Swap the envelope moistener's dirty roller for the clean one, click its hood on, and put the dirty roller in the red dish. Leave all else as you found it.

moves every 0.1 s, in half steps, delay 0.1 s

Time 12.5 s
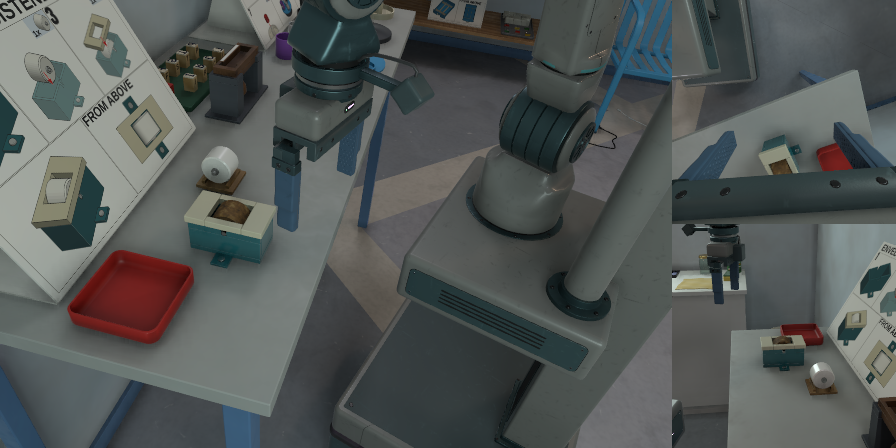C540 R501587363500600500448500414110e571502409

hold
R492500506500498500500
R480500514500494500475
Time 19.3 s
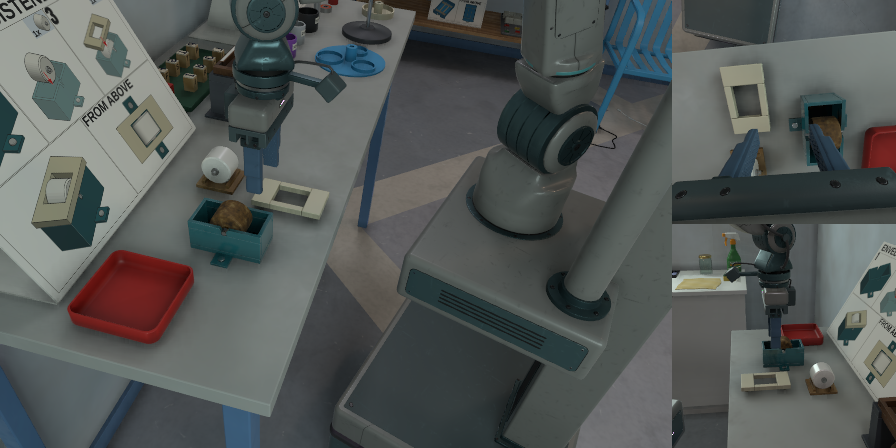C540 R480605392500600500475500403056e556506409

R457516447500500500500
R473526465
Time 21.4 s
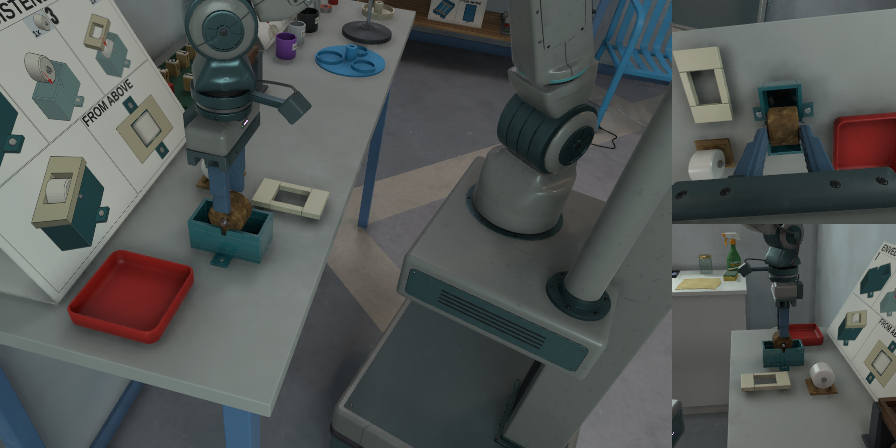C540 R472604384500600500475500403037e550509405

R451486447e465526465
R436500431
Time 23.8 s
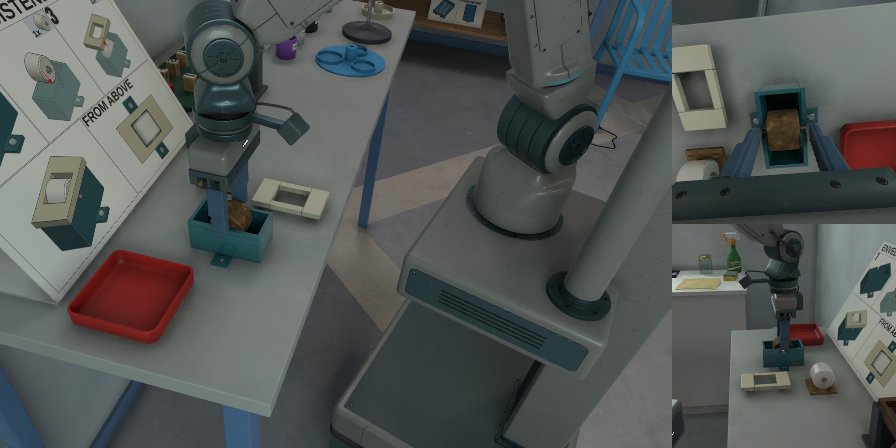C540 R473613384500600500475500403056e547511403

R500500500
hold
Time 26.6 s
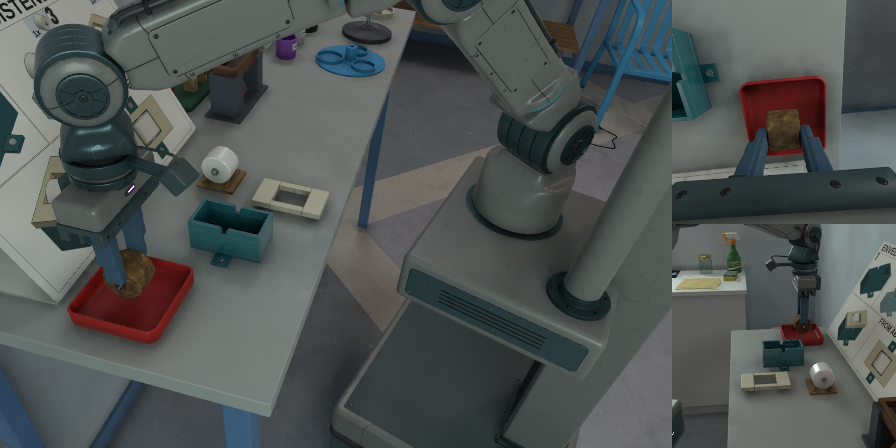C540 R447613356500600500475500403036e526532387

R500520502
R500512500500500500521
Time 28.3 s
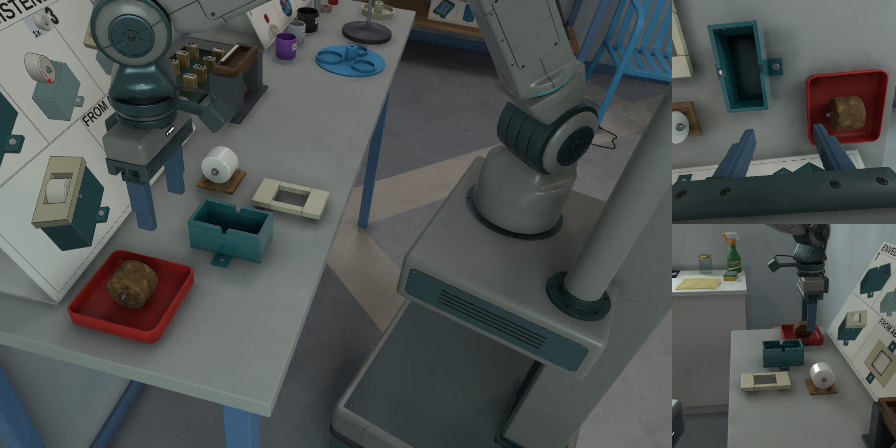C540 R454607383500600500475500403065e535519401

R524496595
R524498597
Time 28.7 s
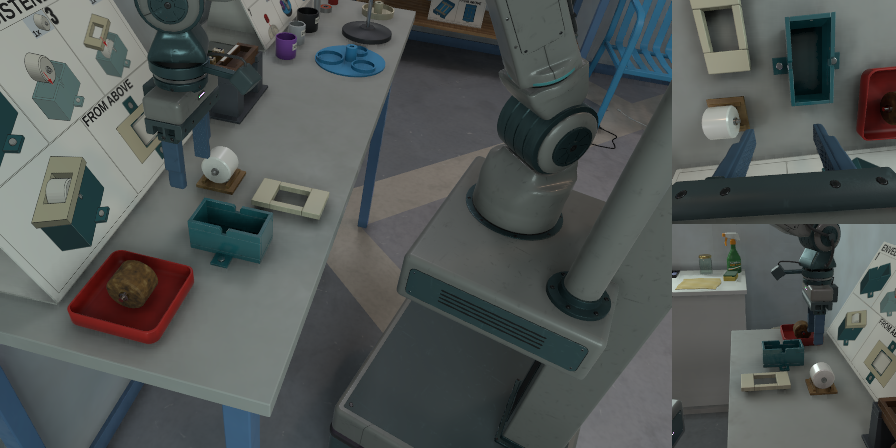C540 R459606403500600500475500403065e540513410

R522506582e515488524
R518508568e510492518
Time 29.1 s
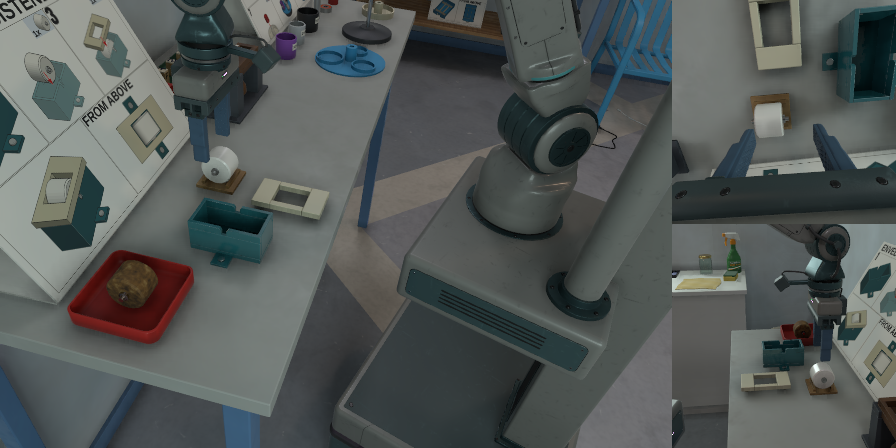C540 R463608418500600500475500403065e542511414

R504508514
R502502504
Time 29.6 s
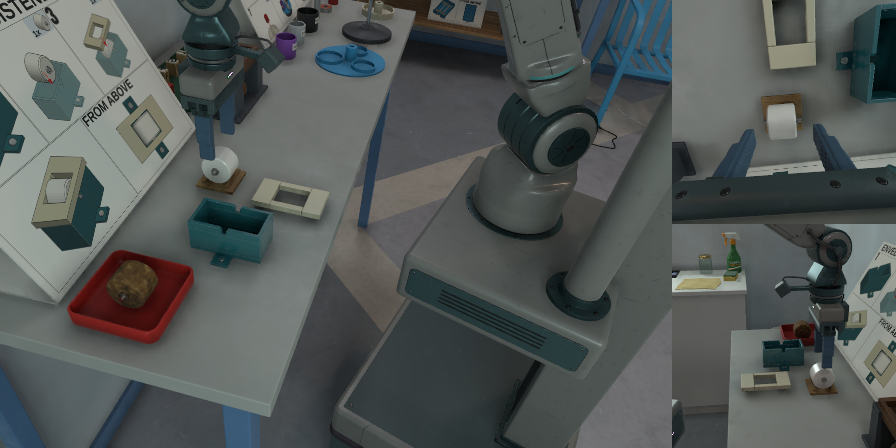C540 R464609420500600500475500403065e542511415

R500518502
R502532504
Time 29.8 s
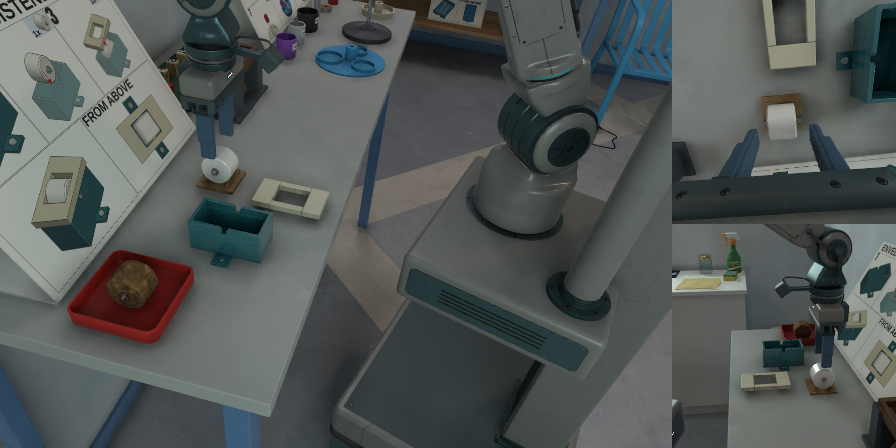C540 R464611420500600500475500403057e542512415

R500532504
R500522502
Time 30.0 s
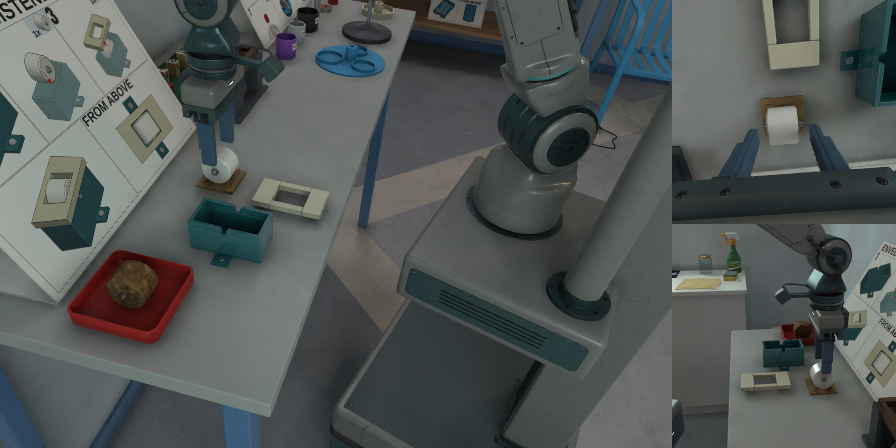C540 R464614420500600500475500403057e540513415

R500510502
hold
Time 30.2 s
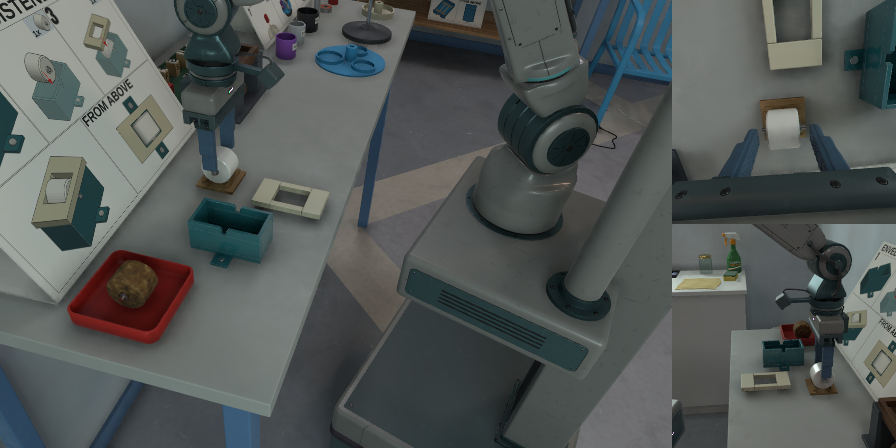C540 R464616420500600500475500403057e539513415

hold
R500500500500500500469
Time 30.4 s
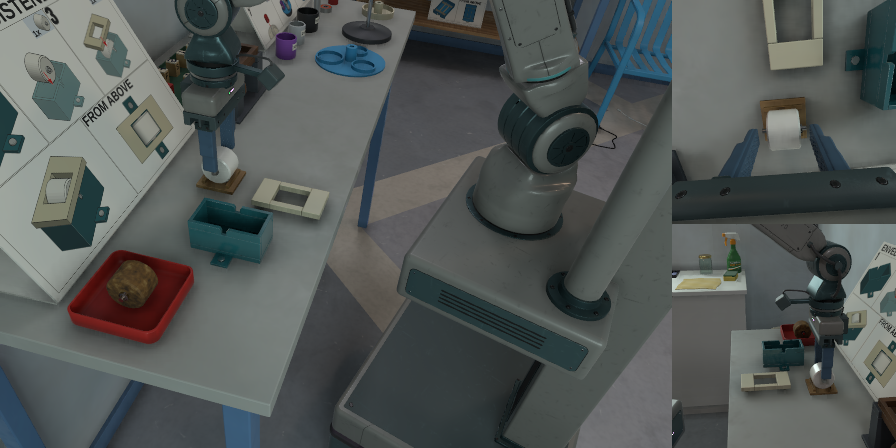C540 R464616420500600500475500403057e540513415

hold
hold
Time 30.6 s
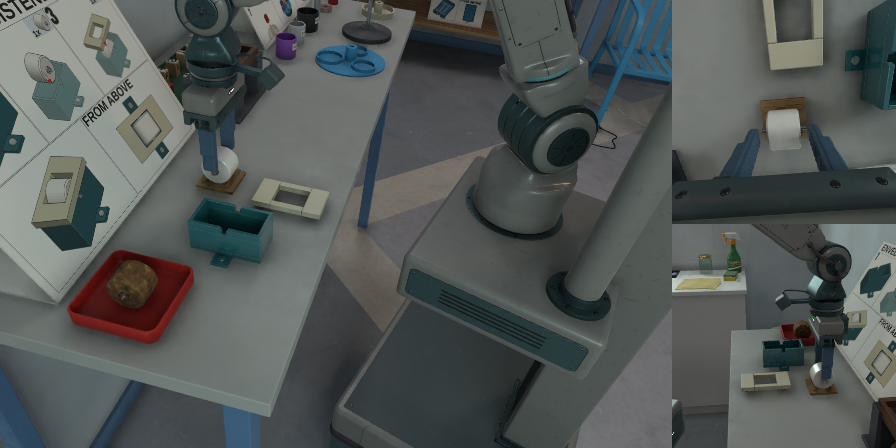C540 R464616420500600500475500403035e540513415

hold
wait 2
R500486500
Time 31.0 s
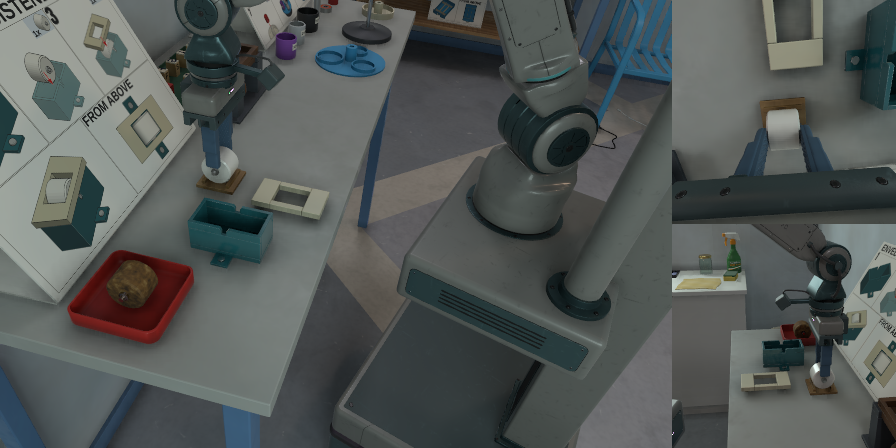C540 R464616420500600500475500403036e539513415

R500472498
R504462488
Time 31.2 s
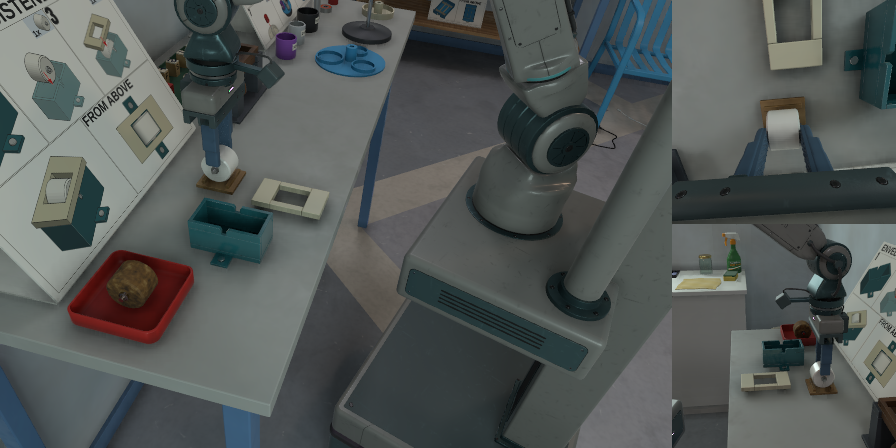C540 R464613420500600500475500403036e541512415

R507460472
R513460446
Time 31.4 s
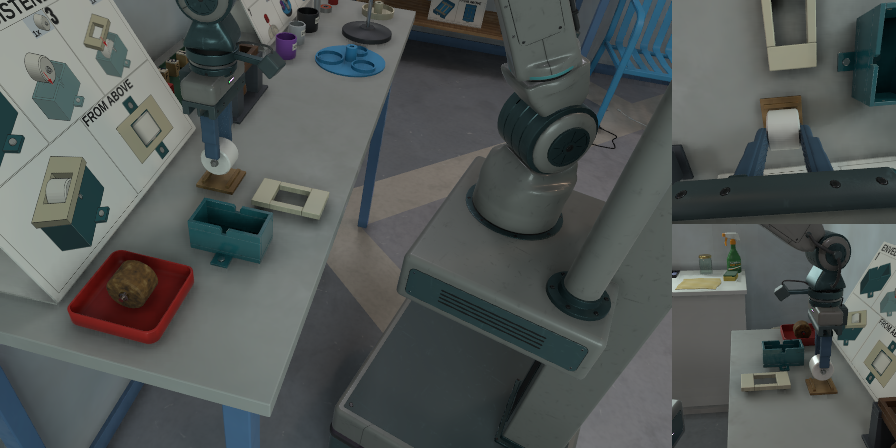C540 R464609418500600500475500403036e543511414

R518460426
R522468411
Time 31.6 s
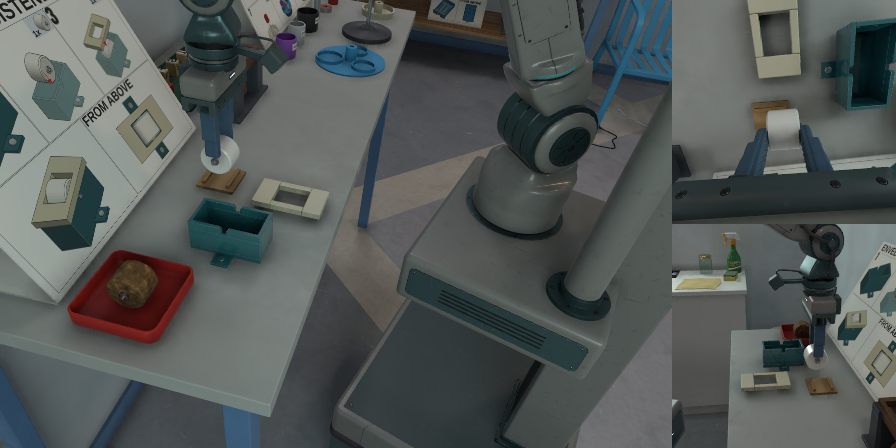C540 R466605410500600501475500403036e546510413

R524474407
R524484407
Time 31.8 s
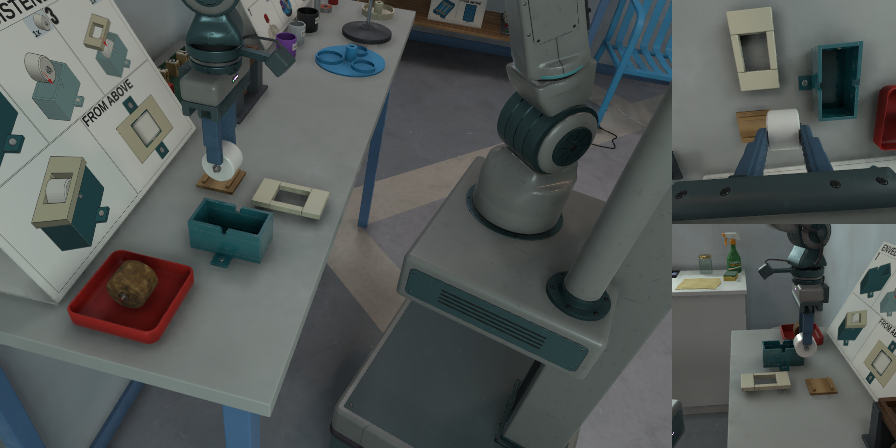C540 R469602400500600501475501403036e549509410

R524492411
R518506430
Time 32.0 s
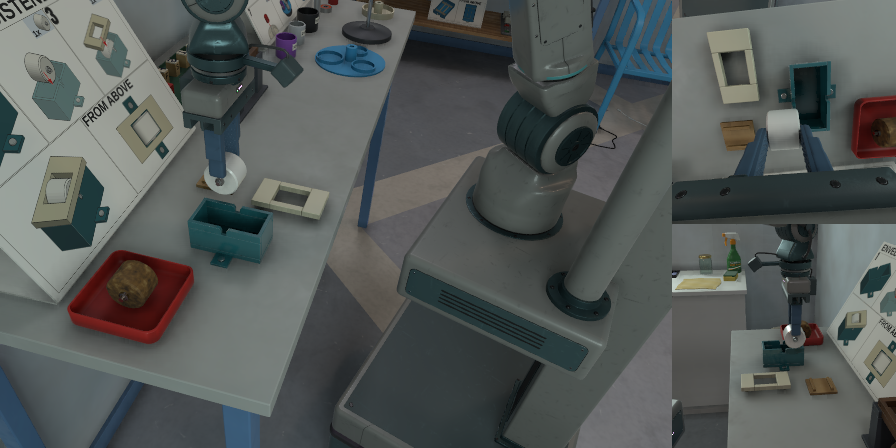C540 R471601391500600501475501403036e550509408

R513518452
R506528478
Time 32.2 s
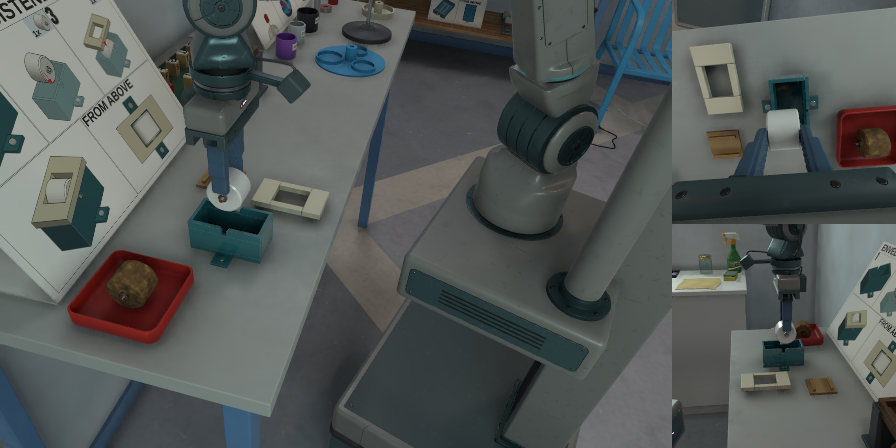C540 R473603385500600501475501403036e550509406

R502530492
R500524500
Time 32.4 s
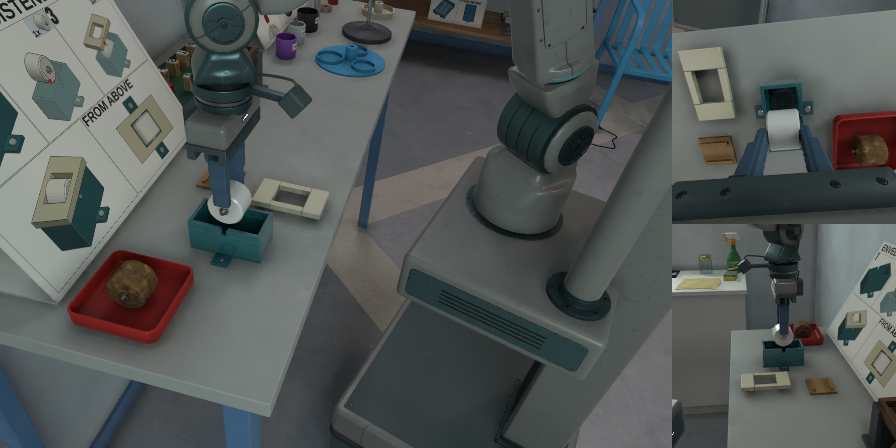C540 R473606384500600500475500403036e549510405

R500514502
R502506502
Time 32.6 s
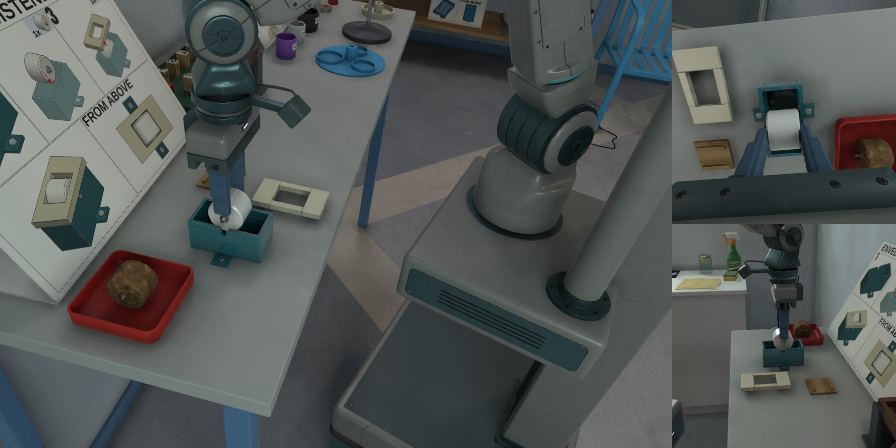C540 R473608384500600500475500403036e548510405

hold
R500498500
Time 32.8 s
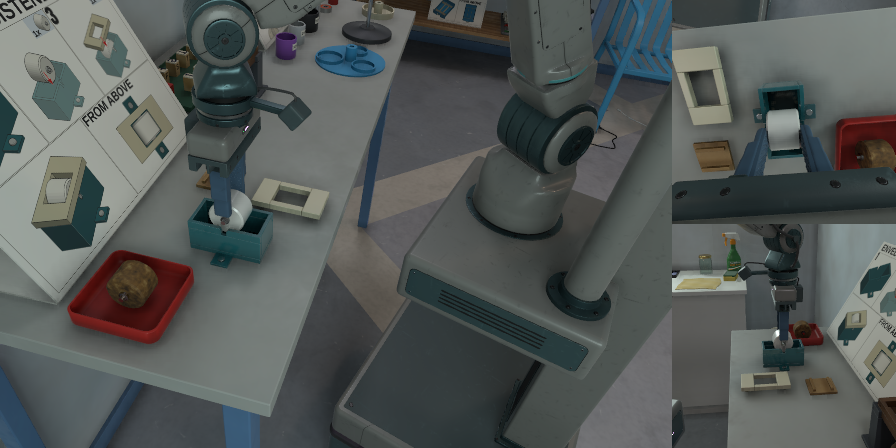C540 R473609384500600500475500403036e548510405

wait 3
R500502500
R498506500
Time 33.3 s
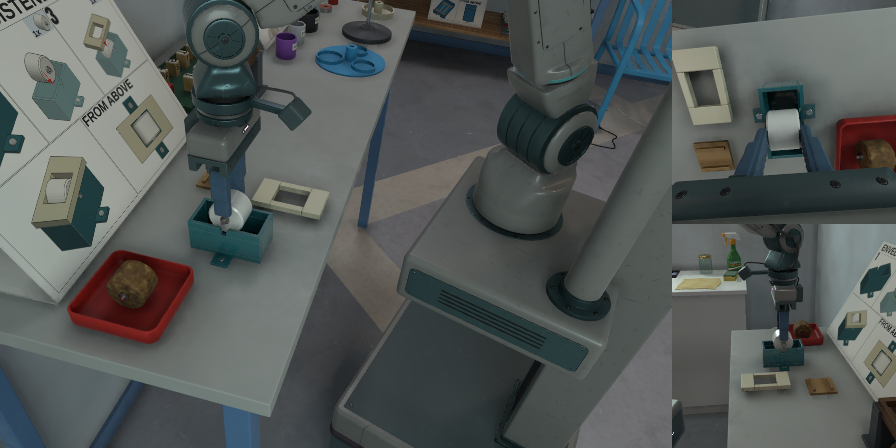C540 R473609384500600500475500403036e548510405

R498508500
R500510500
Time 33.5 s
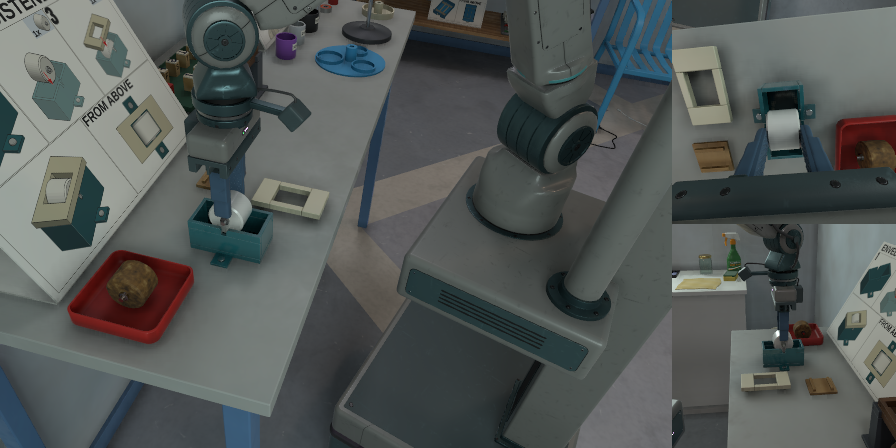C540 R473610384500600500475500403036e548510405

R502510500
R500510502
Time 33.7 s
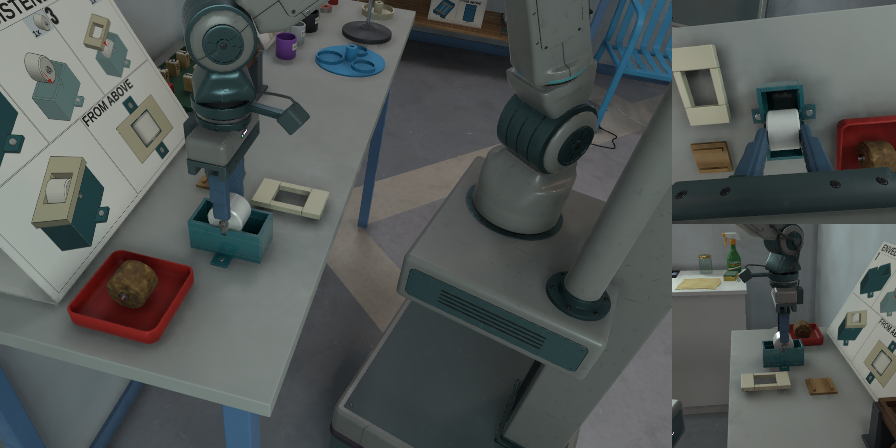C540 R473611384500600500475500403036e547511405

R500508502
R500510500
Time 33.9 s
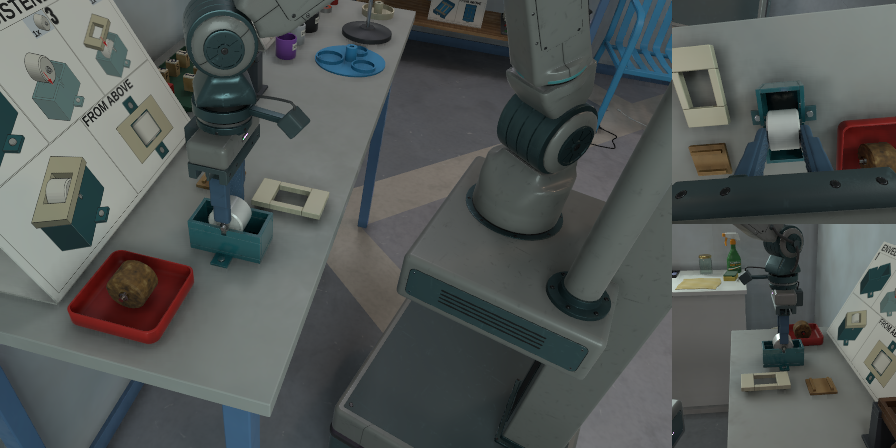C540 R473612384500600500475500403036e547511404

R500510500
R500512500
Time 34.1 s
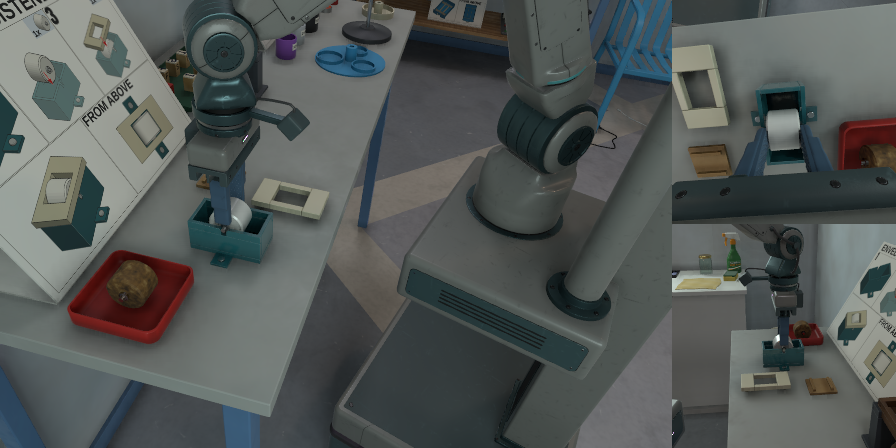C540 R473613384500600500475500403036e546511404

R500506500
hold
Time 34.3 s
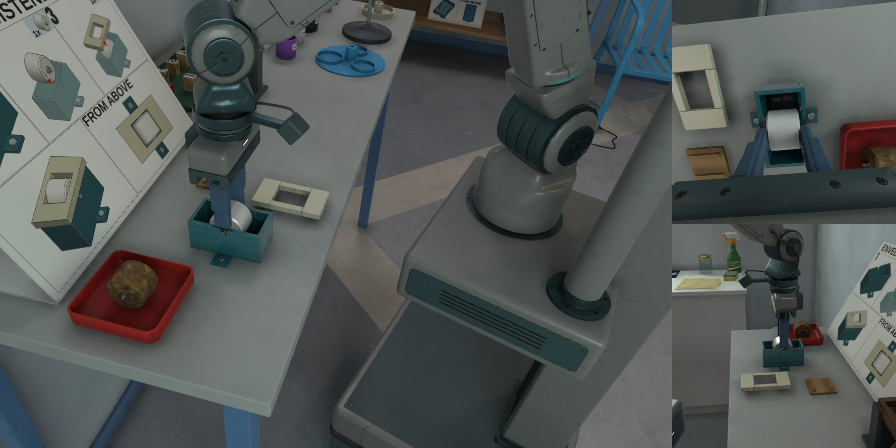C540 R473613384500600501475501403036e546511404

R500500500
hold
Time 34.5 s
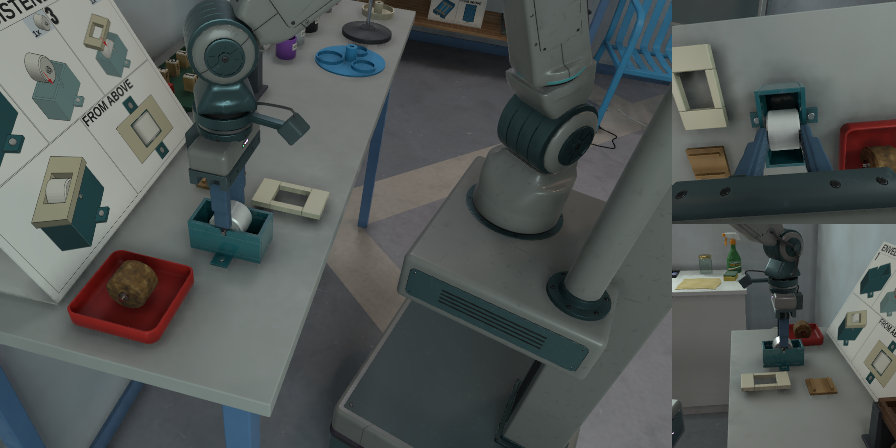C540 R473613384500600501475501403036e546511404

hold
hold
hold
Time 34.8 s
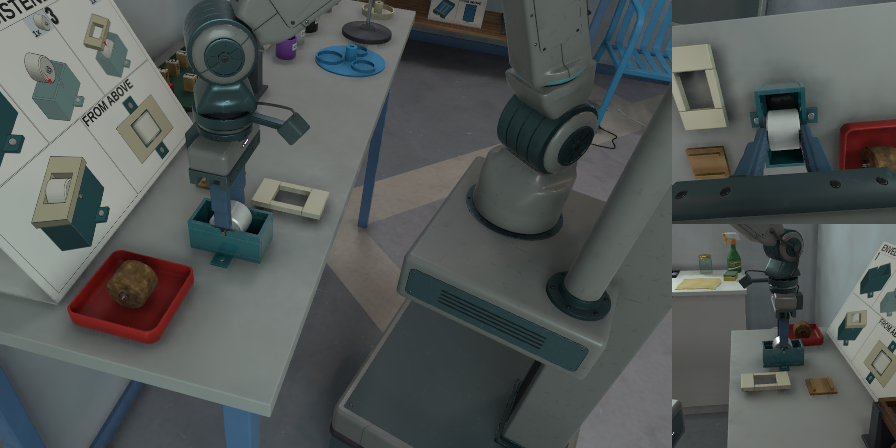C540 R473613384500600501475501403036e546511404

hold
R500500500500500500521
hold
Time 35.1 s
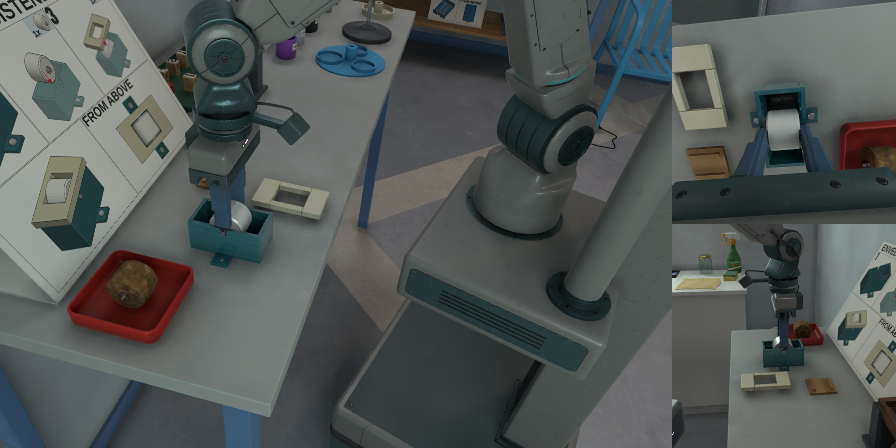C540 R473613384500600501475501403053e546511404

hold
hold
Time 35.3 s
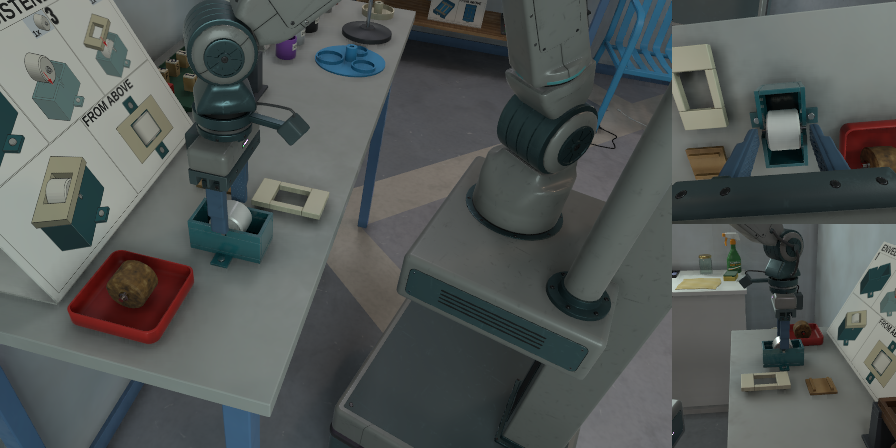C540 R473613384500600501475501403057e546511404

hold
R500486502
R500468502498500500524
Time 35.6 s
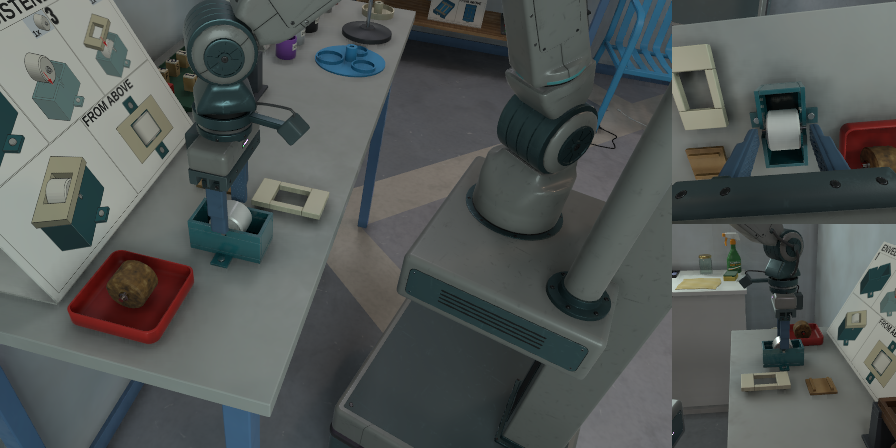C540 R473612384500600501475501403057e547511404

R508460510
R521464524
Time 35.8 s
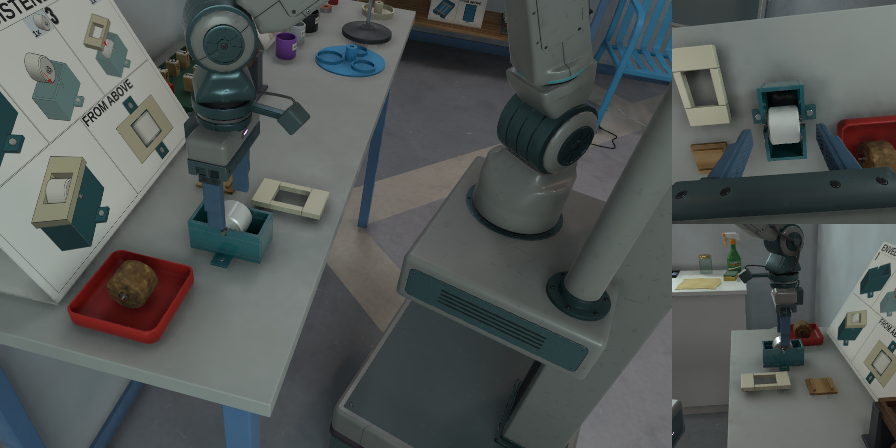C540 R473608385500600500475500403081e549510406

R537476545
R553490565
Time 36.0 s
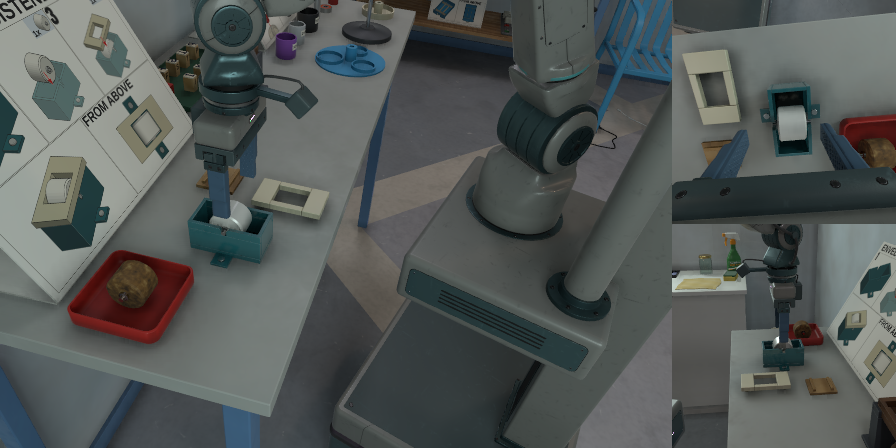C540 R477605389500600500475500403081e553507409

R562510575
R562528577
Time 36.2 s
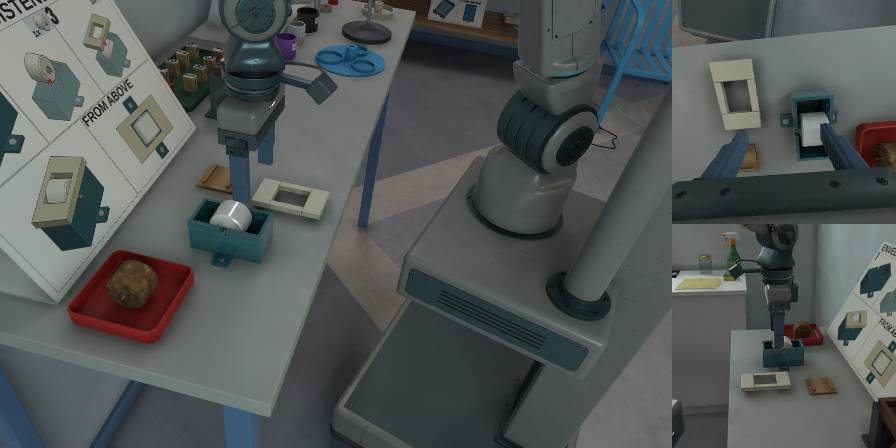C540 R483606397500600500475500403081e558505413

R551544563
R537550545
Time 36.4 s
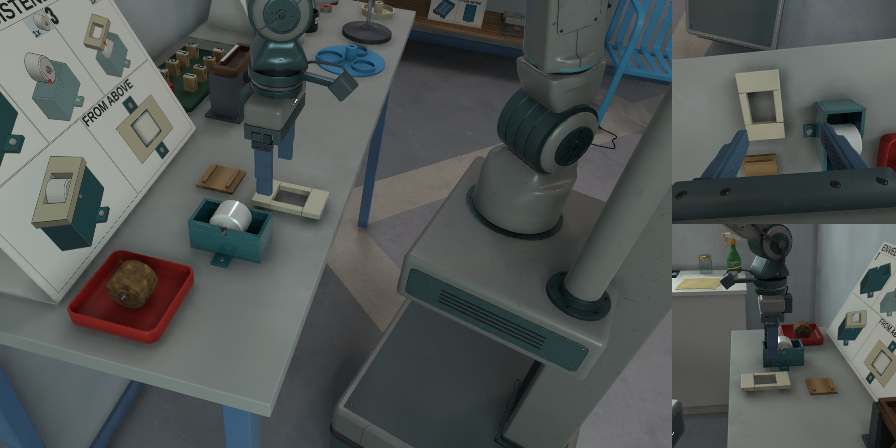C540 R489610404500600499475499403081e561503416

R521546526
R510536512
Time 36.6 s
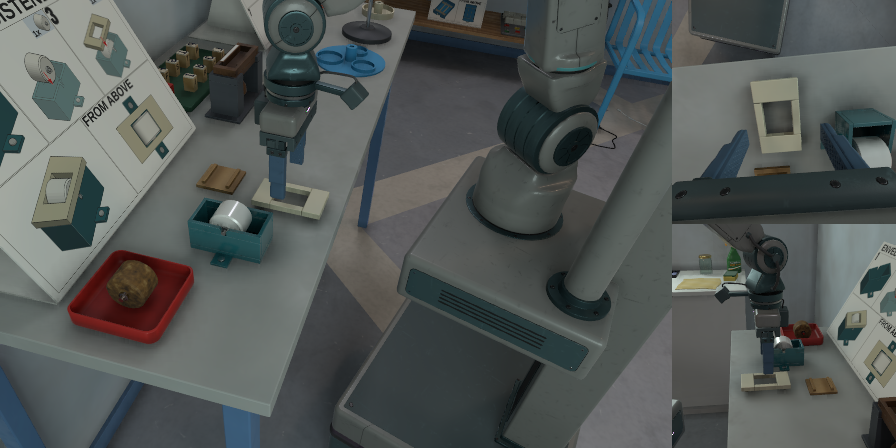C540 R491616407500600500475500403081e561504416

R504522504
hold
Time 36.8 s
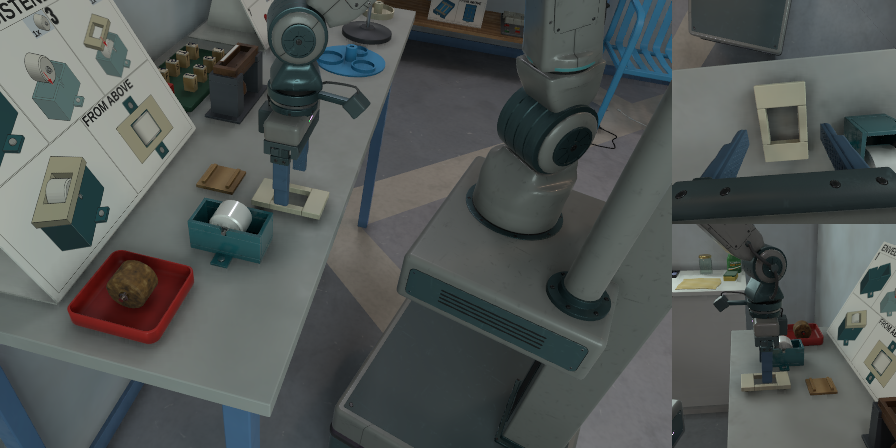C540 R492618408500600500475500403081e559504416

hold
hold
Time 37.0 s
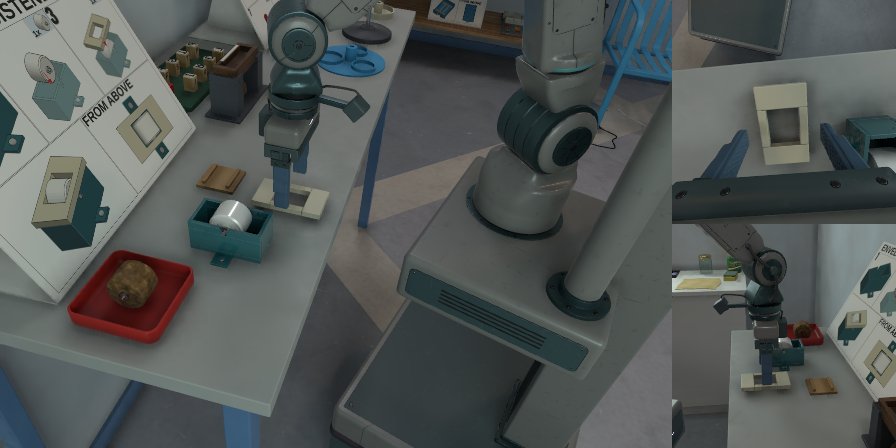C540 R492618408500600500475500403081e559504416

R500512500
R500524500
R500530500
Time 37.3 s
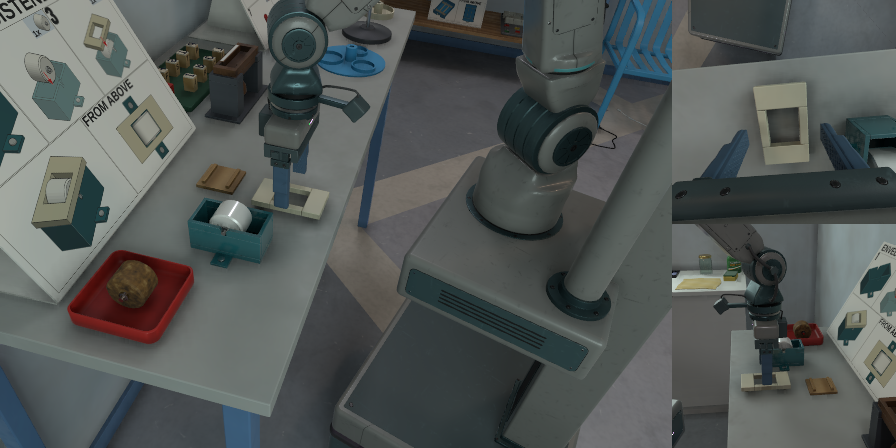C540 R492620408500600500475500403081e558505415

R502528502
R502520502
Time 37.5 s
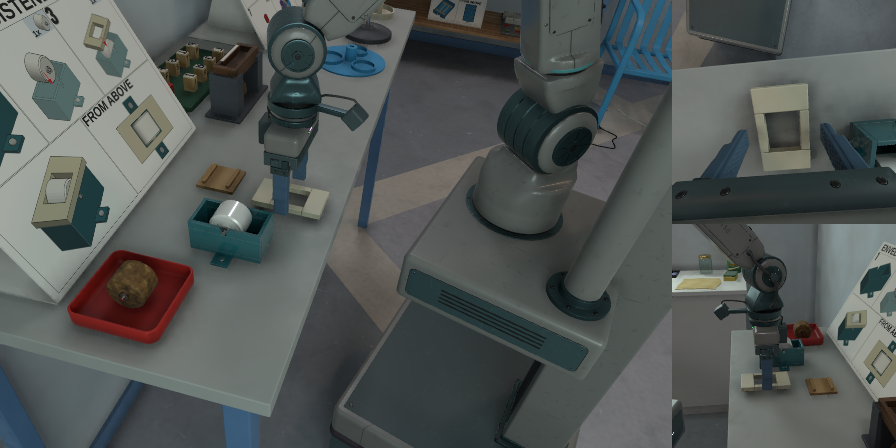C540 R492623408500600500475500403081e556505414

R500512500
hold
